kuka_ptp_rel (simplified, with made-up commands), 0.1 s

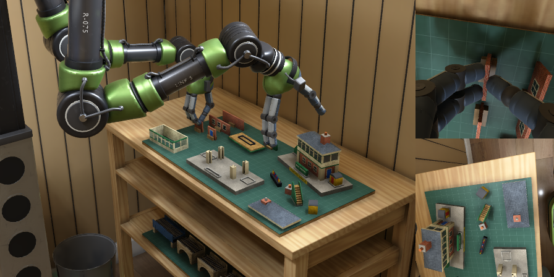R joints 25 -15 130 11 -60 155, 444 -379 266, 24 -19 -95, -97 6 -25, 126, tips 0 -75 146, 12 74 147, -12 74 147. L joints -7 9 73 -7 -47 -168, 565 170 52, -7 0 -100, 100 4 -7, 0, tips 0 10 145, 12 -8 146, -12 -8 146. Torso joints 845. Base. Camera -471 -1318 862, 53 73 -44, 81 -59 -1

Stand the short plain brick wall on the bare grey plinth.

L: PTP_REL {A1 -0.54, A2 -0.42, A3 2.61, A4 -0.90, A5 -2.39, A6 1.60}
L: GRIP(0.0)
